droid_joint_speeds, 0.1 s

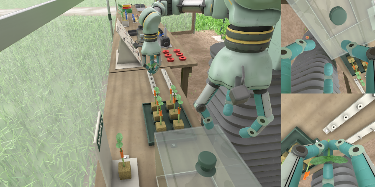R joints 89 49 -93 119 -125 106 16, 427 -223 145, 0 0 -100, -94 -35 0, 0, tips 0 -7 146, 8 5 146, -7 4 147. L joints 137 68 -121 128 -105 111 20, 346 334 289, 0 0 -100, 100 1 0, 54, tips 0 35 147, 30 -18 147, -31 -17 147. Torso joints 397. Base. Camera 520 596 539, -3 -84 -54, -99 8 -7

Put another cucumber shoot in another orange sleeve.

[0.12, -0.48, -0.01, -0.11, 0.10, 0.04, -0.36, 1.00, 0.000, 0.000, 0.000, 0.000, 0.000, 0.000, 0.000, 0.000, 0.000, 0.00, 0.00, 0.00, 0.00, 0.00, 0.00, 0.00, 0.62, 0.000, 0.000, 0.000, 0.000, 0.000, 0.000, 0.000, 0.000, 0.000, 0.000, 0.000, 0.000, 0.00]
